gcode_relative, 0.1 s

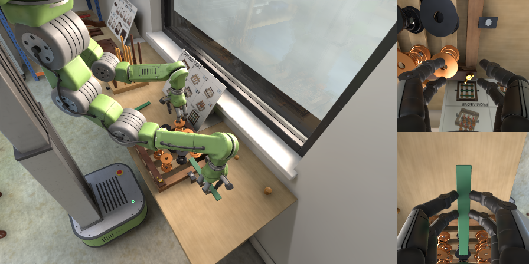R 390 -524 158, 0 0 -100, -100 -1 0, 15, tips 19 -14 146, 18 17 146, -18 17 145, -18 -15 146. L 473 -107 137, 0 0 -100, -1 100 0, 56, tips 19 34 147, 18 -37 148, -18 -37 148, -18 34 147. Base. Camera 77 -790 911, 42 51 -75, 84 -54 9

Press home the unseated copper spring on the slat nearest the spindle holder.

T1 G91 G1 X-0.9 Y0.1 Z0.4 A0.0 B0.0 C0.0 S0.3
T2 G91 G1 X2.4 Y7.3 Z6.1 A0.0 B0.0 C0.0 S53.6
T2 M100 (index) 0.0 2.0 0.3
T2 M100 (middle) 0.0 1.0 -0.9
